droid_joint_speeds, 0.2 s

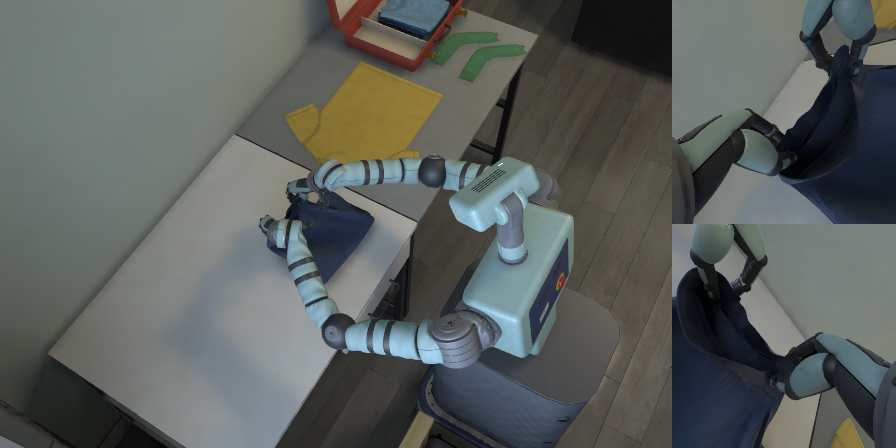R joints 84 17 -39 55 53 -76 53, 731 3 226, 12 4 -99, 96 25 13, 0, tips 15 35 103, 18 48 105, 4 46 105. L joints 74 34 -34 69 62 -77 44, 731 136 227, 13 -3 -99, -96 25 -13, 0, tips 13 -35 103, 17 -48 106, 3 -47 104. Torso joints 159. Base. Camera -47 842 1955, 31 -41 -86, -85 -53 -6

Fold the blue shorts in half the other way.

[0.04, -0.18, -0.08, -0.59, -0.17, 0.53, -0.30, 1.00, 0.000, 0.000, 0.000, 0.000, 0.000, 0.000, 0.000, 0.000, 0.000, -0.01, -0.17, -0.05, -0.46, -0.19, 0.43, -0.28, 1.00, 0.000, 0.000, 0.000, 0.000, 0.000, 0.000, 0.000, 0.000, 0.000, 0.000, 0.000, 0.000, 0.00]
